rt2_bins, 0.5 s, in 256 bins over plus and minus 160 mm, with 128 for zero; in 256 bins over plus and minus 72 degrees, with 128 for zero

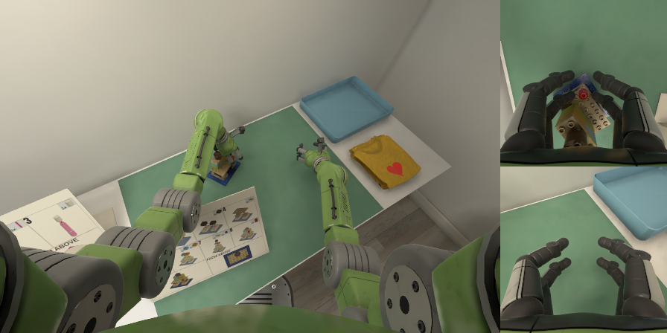R 637 -244 80, 82 7 -57, 9 -100 0, 43, tips 19 -29 146, 18 29 146, -18 29 146, -18 -29 147. L 608 62 76, 12 -28 -95, -91 -42 2, 26, tips 18 21 147, 18 -21 147, -18 -21 146, -18 22 147. Base. Head 0 60. Camera 101 0 866, 50 0 -87, 0 -100 0

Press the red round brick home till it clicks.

0 128 128 128 128 128 128 169 128 128 128 128 128 128 128 128 128 128 128 128 130 129 152 129 127 128 202 128 128 128 128 128 128 128 128 128 128 128 128 128 128 128 128 128
